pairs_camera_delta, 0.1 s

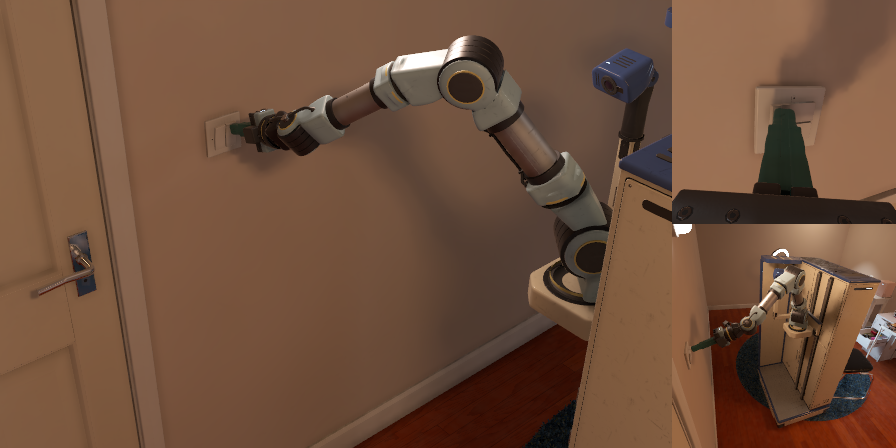R -211 -201 1914, -59 -11 80, 21 93 29, 0. Camera 2084, 1 -84 -54

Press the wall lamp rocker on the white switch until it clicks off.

position x=-4 y=-3 z=+5 grip=+1
